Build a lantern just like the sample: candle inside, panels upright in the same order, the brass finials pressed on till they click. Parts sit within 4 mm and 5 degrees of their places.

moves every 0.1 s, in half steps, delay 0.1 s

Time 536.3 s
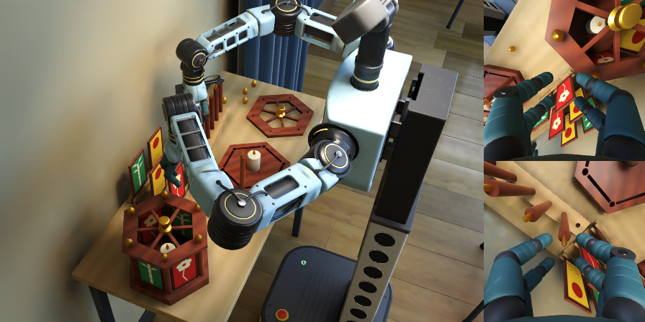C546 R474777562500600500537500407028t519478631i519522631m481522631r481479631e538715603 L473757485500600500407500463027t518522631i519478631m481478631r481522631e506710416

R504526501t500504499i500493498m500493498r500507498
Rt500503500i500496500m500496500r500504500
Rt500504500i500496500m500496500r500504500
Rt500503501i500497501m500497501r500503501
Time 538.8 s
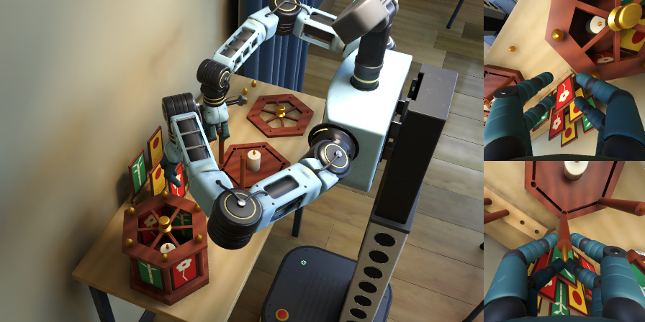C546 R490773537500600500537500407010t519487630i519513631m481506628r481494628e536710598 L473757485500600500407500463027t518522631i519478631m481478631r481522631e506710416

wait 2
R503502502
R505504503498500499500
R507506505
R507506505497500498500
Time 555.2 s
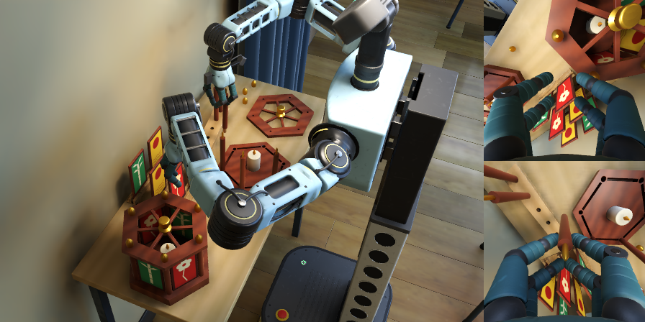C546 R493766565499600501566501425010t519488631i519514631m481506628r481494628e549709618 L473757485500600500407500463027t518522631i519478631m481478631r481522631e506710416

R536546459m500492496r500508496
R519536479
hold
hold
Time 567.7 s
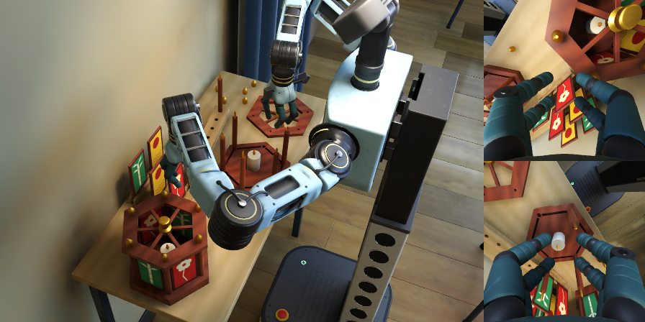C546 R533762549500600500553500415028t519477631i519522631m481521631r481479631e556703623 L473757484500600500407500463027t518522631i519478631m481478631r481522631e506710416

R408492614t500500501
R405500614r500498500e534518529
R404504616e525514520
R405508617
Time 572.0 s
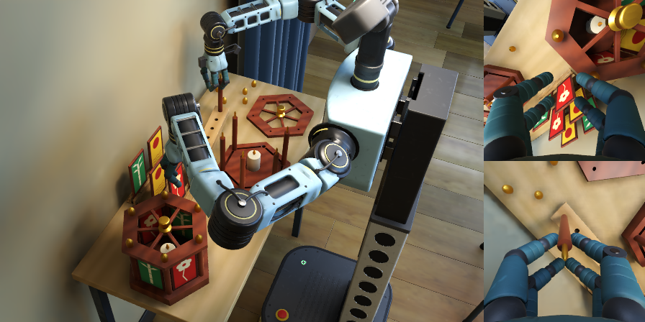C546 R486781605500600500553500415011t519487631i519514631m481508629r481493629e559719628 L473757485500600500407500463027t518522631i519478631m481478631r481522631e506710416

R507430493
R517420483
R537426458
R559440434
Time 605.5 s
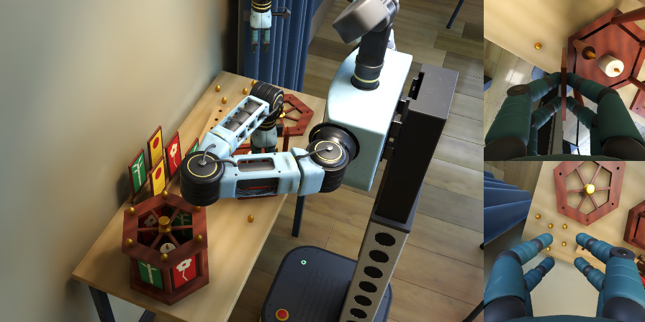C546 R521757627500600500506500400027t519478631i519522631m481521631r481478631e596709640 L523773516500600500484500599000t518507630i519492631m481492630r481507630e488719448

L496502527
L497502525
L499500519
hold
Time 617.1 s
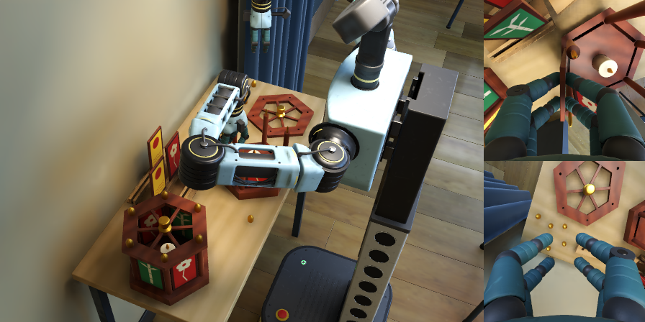C546 R521757627500600500506500400027t519478631i519522631m481521631r481478631e596709640 L501774529498600499577502563000t518506630i519491631m481491630r481506630e487712454

L513502506t500469478m500543459
L513502506
L511502505
L508504503
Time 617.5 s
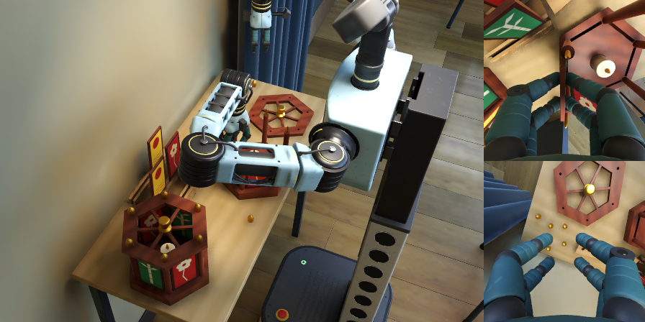C546 R521757628500600500506500400027t519478631i519522631m481521631r481478631e596709640 L502775530497600499577503563000t518506630i519491631m481491630r481506630e487712456

L504508501
L503510500
L501512498
L501514498
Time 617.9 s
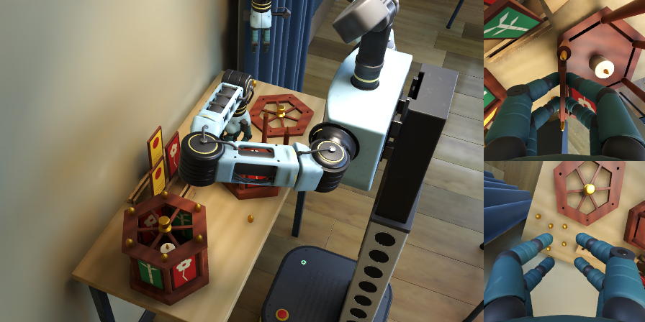C546 R521757628500600500506500400027t519478631i519522631m481521631r481478631e596709640 L503776530497600499577503563000t518506630i519491631m481491630r481506630e487712457

L501514498
L501514498
L502514497
L502514497
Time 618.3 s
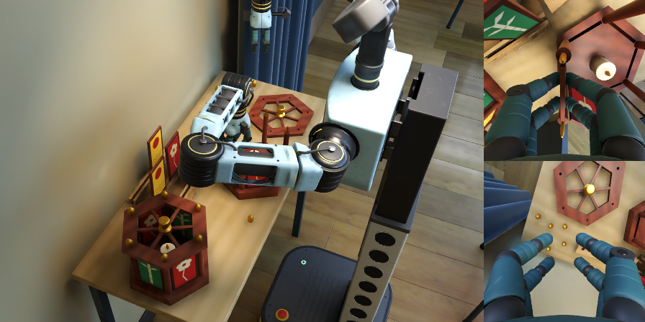C546 R521757628500600500506500400027t519478631i519522631m481521631r481478631e596709640 L503778531497600499577503563000t518506630i519491631m481491630r481506630e487714457

L502514497
L501514498
L501510498
hold
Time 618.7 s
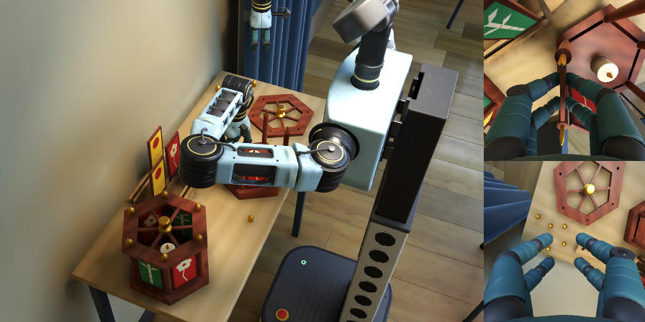C546 R521757628500600500506500400027t519478631i519522631m481521631r481478631e596709640 L503780530497600499577503563000t518506630i519491631m481491630r481506630e487715457

hold
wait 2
L501500498t500483491i500528483m500527483r500474483
L501502498t500499500i500499500m500501500r500501500
L501500498t500502500i500498500m500498500r500502500
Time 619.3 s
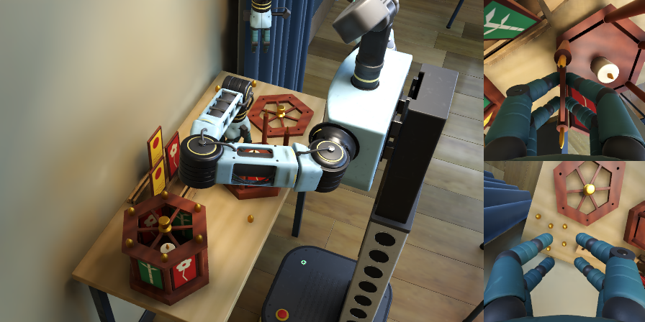C546 R521757628500600500506500400027t519478631i519522631m481521631r481478631e596709640 L503781531497600499577503563000t518506630i519491631m481491630r481506630e487715457

L501496498t500504500i500496500m500496500r500504500
L500474497t500511500i500491500m500490500r500510500
L500446497t500512500i500491499m500489500r500512500
L491418499500504500500t500509500i500494499m500493500r500509500
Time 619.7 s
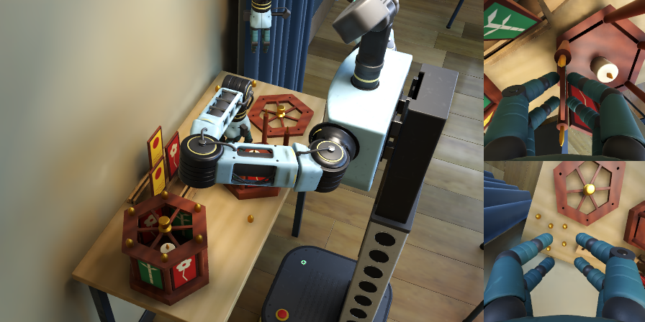C546 R521757628500600500506500400027t519478631i519522631m481521631r481478631e596709640 L503779531497600499577503563013t518514631i519484631m481484631r481513631e487715457

L477406501500512500500t500503500i500498500m500499500r500504500
L445420505500532500500
L414444511501554498500
L395474514501574498500
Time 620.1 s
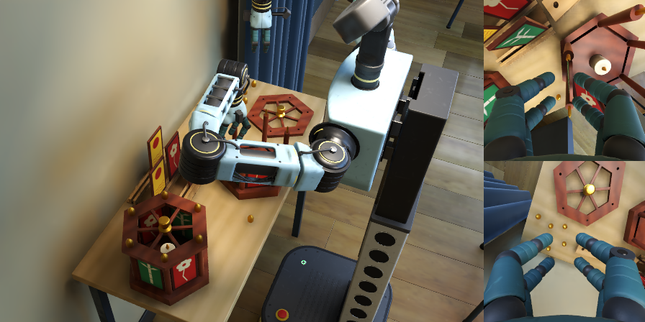C546 R521757628500600500506500400027t519478631i519522631m481521631r481478631e596709640 L498767531497600499583503556022t518519631i519480631m481481631r481519631e488710456

L388498514501586498500
L388512514500590500500
L388520514500592500500e496516524
L386526515500594500500
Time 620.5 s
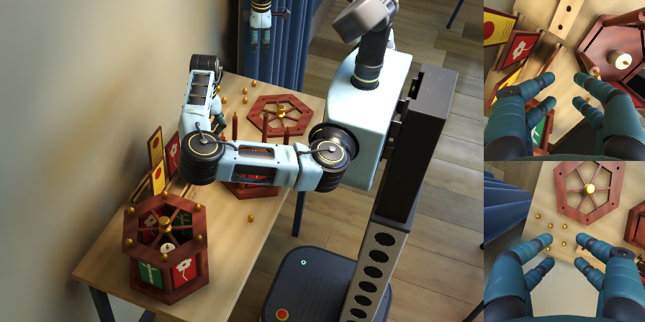C546 R521757628500600500506500400027t519478631i519522631m481521631r481478631e596709640 L481766534499600500599501517022t518519631i519481631m481481631r481519631e487712457

L384528516500590500500
L395528514500574500500
L413524509500556500500
L443516504499534502500
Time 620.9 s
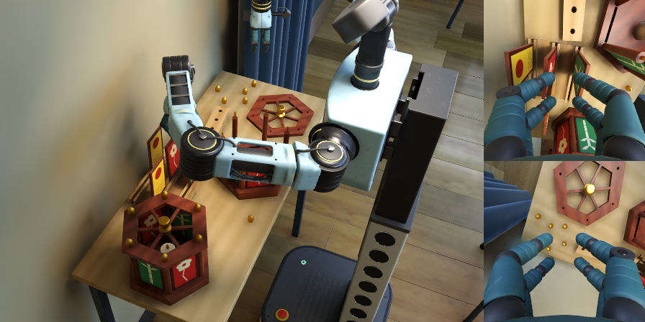C546 R521757628500600500506500400027t519478631i519522631m481521631r481478631e597709640 L464769537501600500596499472022t518519631i519481631m481481631r481519631e487714463

L470508501500518503500
hold
hold
hold
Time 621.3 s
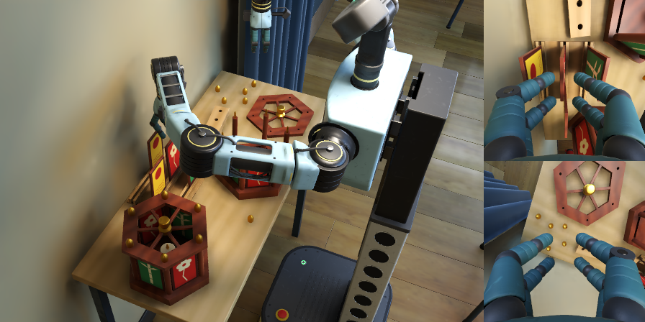C546 R521757628500600500506500400027t519478631i519522631m481521631r481478631e597709640 L459771538500600500593500462022t518519631i519481631m481481631r481519631e486716466

hold
L498520499
L497540500t500496501i500505500m500504501r500496501
L497556500
L498558499t500495500i500505500m500504500r500496500
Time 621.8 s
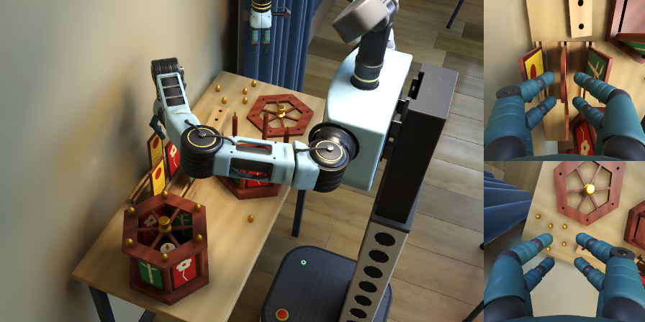C546 R521757628500600500506500400027t519478631i519522631m481521631r481478631e597709640 L458773538500600500593500462021t518518631i519481631m481482631r481519631e486717466

L500542497t500494500i500506500m500506500r500494500
L502526497t500494500i500505500m500506500r500494500
Lt500494500i500506500
Lt500494500i500506500m500505500r500494500
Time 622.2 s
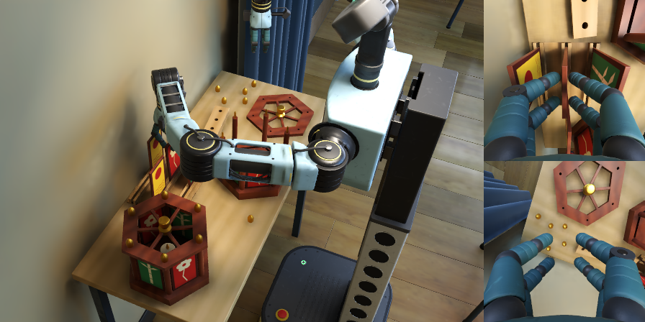C546 R521757628500600500506500400027t519478631i519522631m481521631r481478631e597709640 L458781538500600500593500462007t518511631i519488631m481488631r481513631e486720466

Lt500498500i500506500m500506500r500494500
Li500500499m500501499r500497499
Lt500485492i500521488m500521489r500480489
Lt500473483i500538472m500537473r500464473
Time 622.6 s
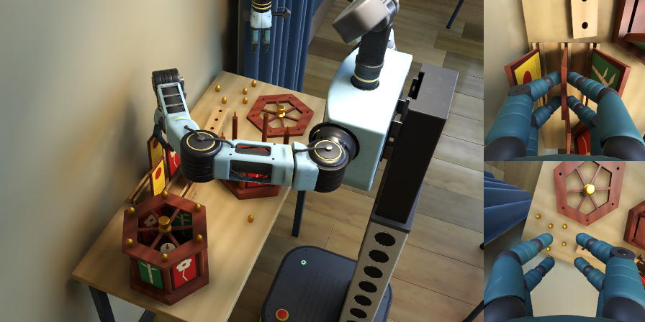C546 R521757628500600500506500400027t519478631i519522631m481521631r481478631e597709640 L458781538500600500593500462003t518509632i519490632m481490632r481509632e486720466

L501496498t500466474i500546456m500546457r500455457
L501480498r500457458
L503458500i500545457r500457459
L508436510500504500500t500468476
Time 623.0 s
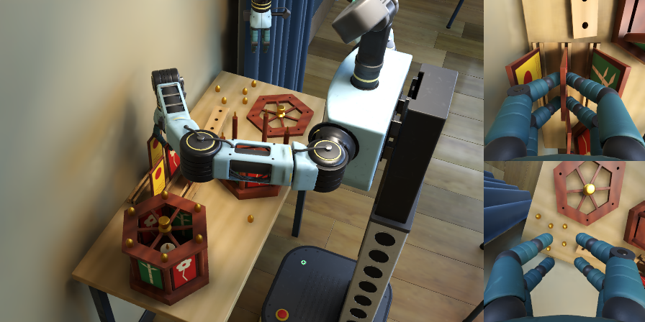C546 R521757628500600500506500400027t519478631i519522631m481521631r481478631e597709640 L458780538500600500592500462000t518506630i519492631m481492631r481507630e486720466

L515424528500508500500
L532426559500520500500
L549438586500534500500
L568452604500548500500
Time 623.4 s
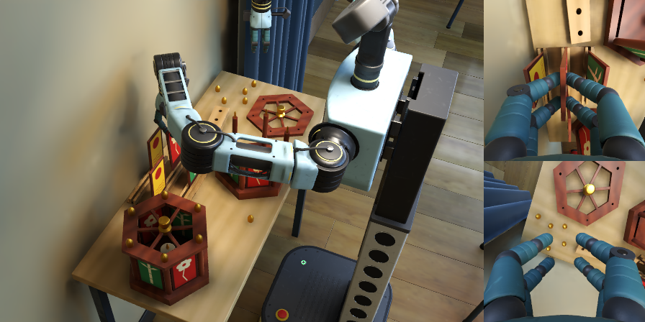C546 R521757627500600500506500400027t519478631i519522631m481521631r481478631e597709640 L460769543500600500590500457000t518506630i519492631m481492631r481507630e487716469

L584464610500558500500
L600474605500566500500
L612480594500572500500
L626486579501576498500
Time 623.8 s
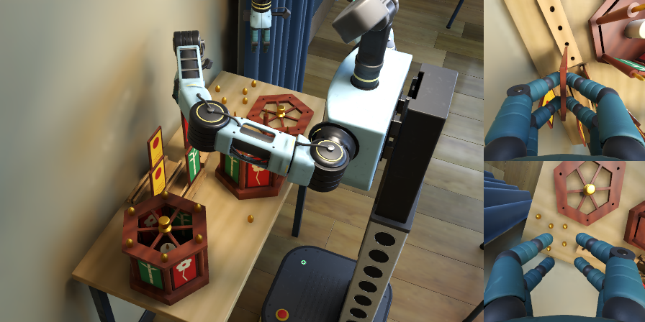C546 R521757628500600500506500400027t519478631i519522631m481521631r481478631e596709640 L473764560500600500573500432000t518506630i519492631m481492631r481507630e490713483

L634490563501576498500
L641498546501572498500
L645508531500568500500
L639524515500558500500e513502526
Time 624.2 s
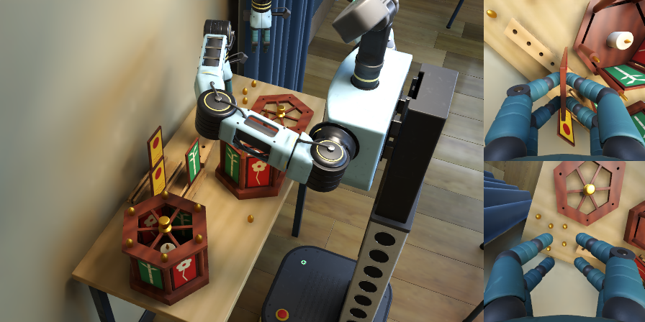C546 R521757628500600500506500400027t519478631i519522631m481521631r481478631e596709640 L493763570500600500542500409000t518506630i519492631m481492631r481507630e493713493

L628542502501548498500
L596552496501532498500
L561554494
L531542495501508498500
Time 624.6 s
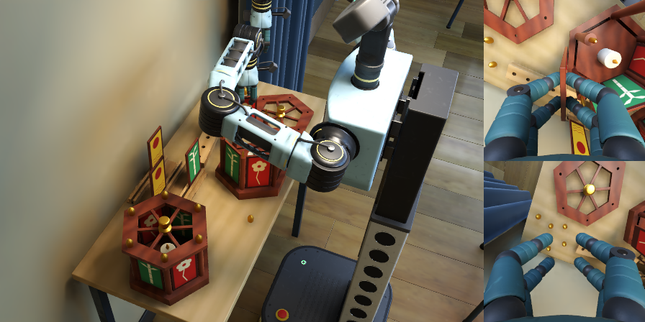C546 R521757628500600500506500400027t519478631i519522631m481521631r481478631e596709640 L511769571499600500518500402000t518506630i519492631m481492631r481507630e495714496

L513526495
hold
hold
Lt500469477m500544457
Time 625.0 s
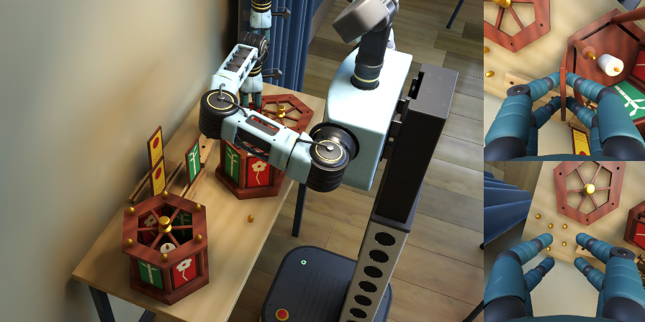C546 R521757628500600500506500400027t519478631i519522631m481521631r481478631e596709640 L514773571500600500516500401000t518506630i519492631m481492631r481507630e495716496

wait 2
L502500480504500501500
L504502466506502502500
L504502463
L503502475
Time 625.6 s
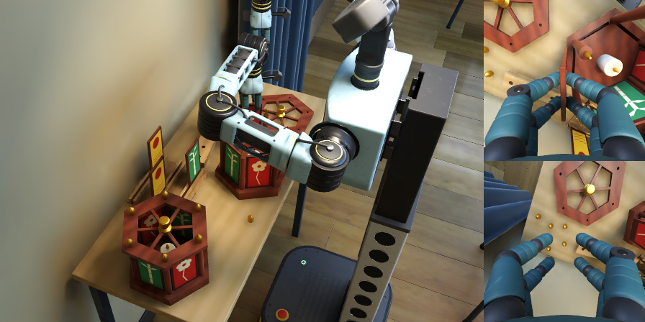C546 R521757628500600500506500400027t519478631i519522631m481521631r481478631e596709640 L514774569500600501516501401000t518506630i519492631m481492631r481507630e494716494

hold
hold
hold
hold
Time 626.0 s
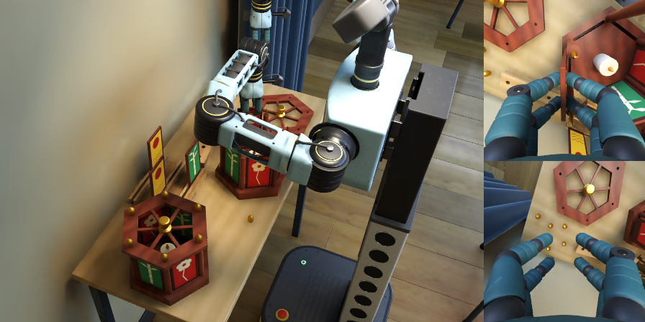C546 R521757628500600500506500400027t519478631i519522631m481521631r481478631e596709640 L514774566499600503515503401000t518506630i519492631m481492631r481507630e492716491

hold
L501500491
L502500487
L503502485
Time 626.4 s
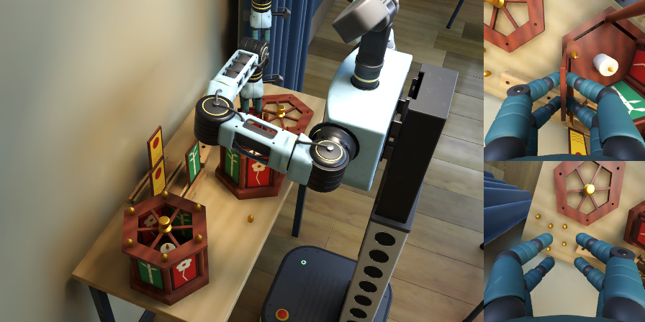C546 R521757628500600500506500400027t519478631i519522631m481521631r481478631e596709640 L514774566499600503515503401000t518506630i519492631m481492631r481507630e492716491

L504502483
L503502485
L502504487
L501506491
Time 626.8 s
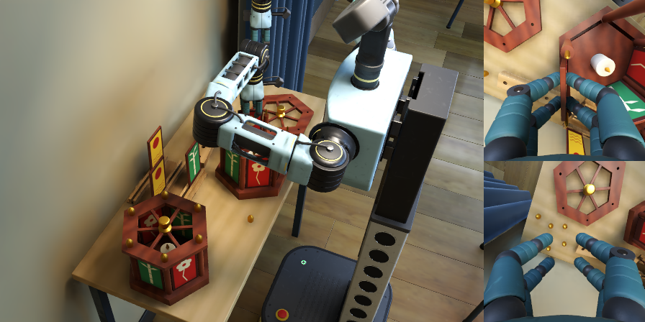C546 R521757628500600500506500400027t519478631i519522631m481521631r481478631e596709640 L515775564499600503515503401000t518506630i519492631m481492631r481507630e492716490

L502510494
L502512497
L501498498
hold
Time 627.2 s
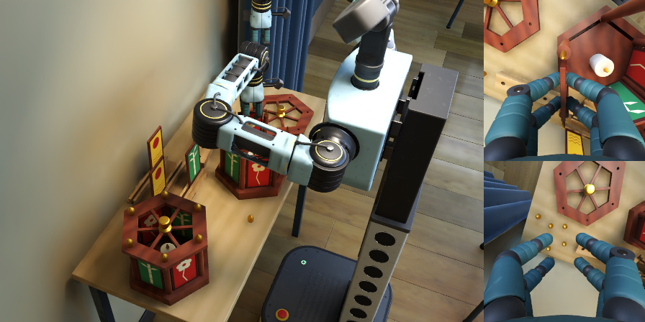C546 R521757628500600500506500400027t519478631i519522631m481521631r481478631e596709640 L515775563499600503515503401000t518506630i519492631m481492631r481507630e491717489

L501498498
hold
hold
hold
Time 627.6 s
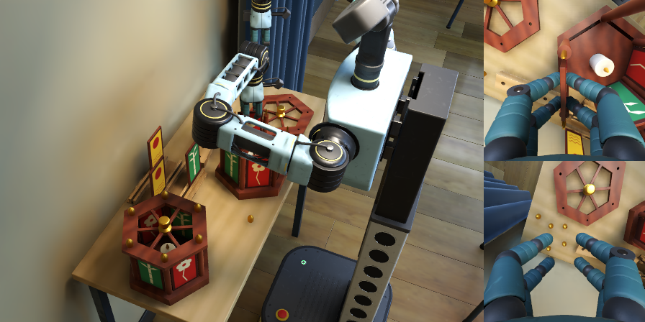C546 R521757628500600500506500400027t519478631i519522631m481521631r481478631e596709640 L515775564499600503515503401000t518506630i519492631m481492631r481507630e491717489

hold
L500492503
L500486507
L499486519t500469478i500545456m500544456
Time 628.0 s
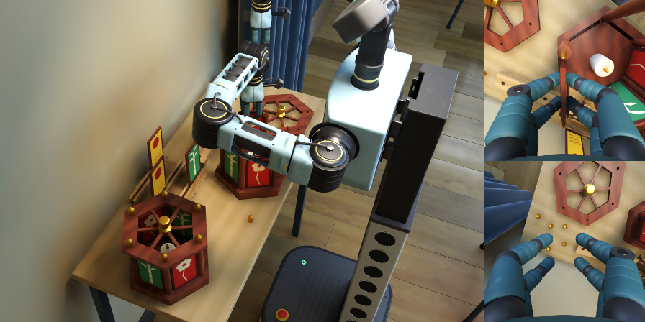C546 R521757628500600500506500400027t519478631i519522631m481521631r481478631e596709640 L515775564499600503515503401000t518506630i519492631m481492631r481507630e491717489

L499490526
L498494530
L498496530
L499498522
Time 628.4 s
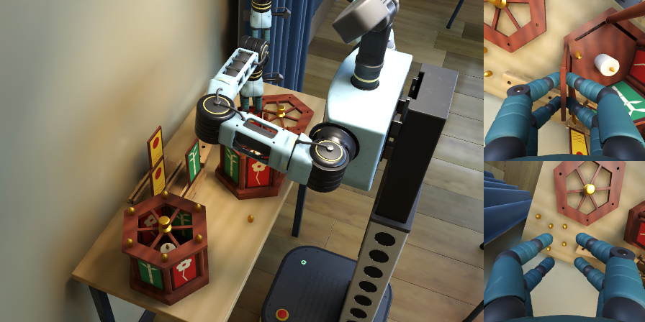C546 R521757628500600500506500400027t519478631i519522631m481521631r481478631e596709640 L514773568500600502515502401000t518506630i519492631m481492631r481507630e493716492

hold
L499500504503498500500
hold
hold
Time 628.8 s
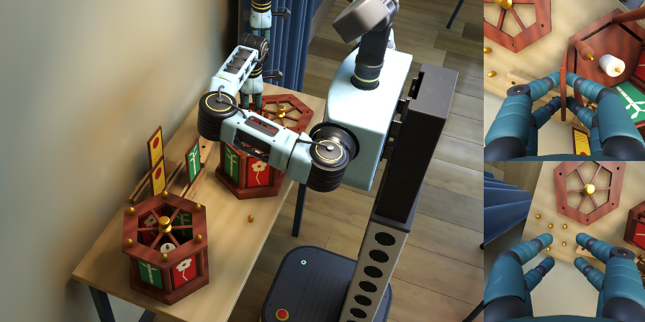C546 R521757628500600500506500400027t519478631i519522631m481521631r481478631e596709640 L514773570500600503515503401000t518506630i519492631m481492631r481507630e494716495

hold
hold
L504500481
L505500465
L505500465
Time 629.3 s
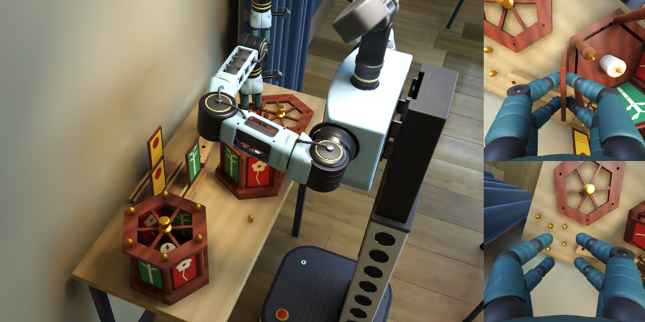C546 R521757628500600500506500400027t519478631i519522631m481521631r481478631e596709640 L514774570500600503516503401000t518506630i519492631m481492631r481507630e494716494

hold
hold
hold
L502500497
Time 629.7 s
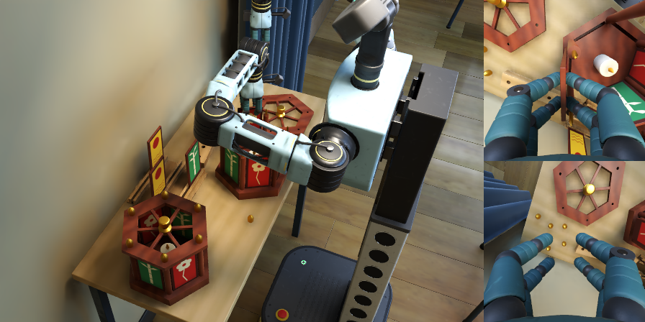C546 R521757627500600500506500400027t519478631i519522631m481521631r481478631e596709640 L514774566500600504516504401000t518506630i519492631m481492631r481507630e492716491

hold
hold
L501500491499502502500
L502502490
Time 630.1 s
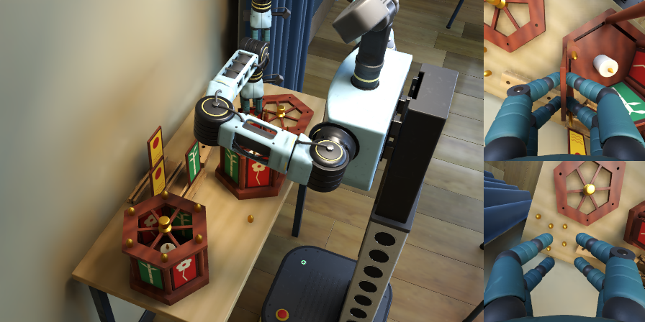C546 R521757628500600500506500400027t519478631i519522631m481521631r481478631e596709640 L514774566500600503516503401000t518506630i519492631m481492631r481507630e492716491

L503502485
L504502483
L503502485t500470479
L502504487
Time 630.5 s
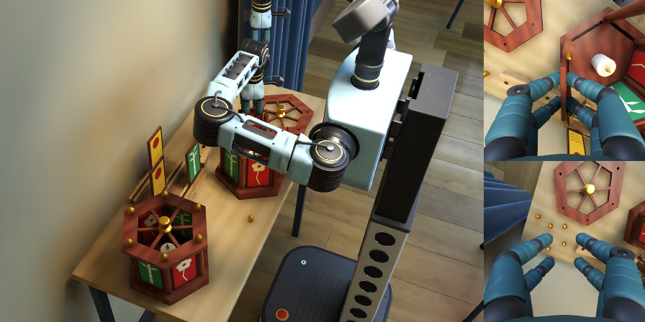C546 R521757628500600500506500400027t519478631i519522631m481521631r481478631e596709640 L515774565499600503515503401000t518506630i519492631m481492631r481507630e492716490

L501506491
L502510494
L502512497
L501514498
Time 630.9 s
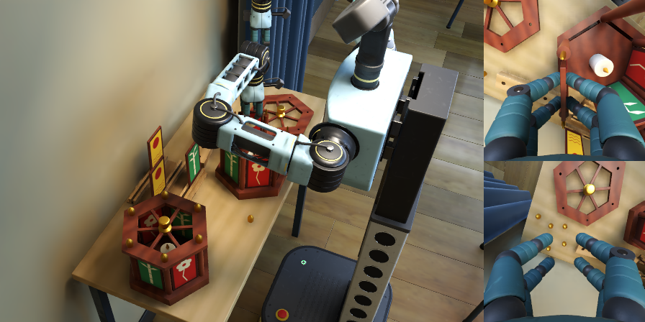C546 R521757628500600500506500400027t519478631i519522631m481521631r481478631e596709640 L515775563499600503515503401000t518506630i519492631m481492631r481507630e491717489

L501498498
hold
L501498498
hold
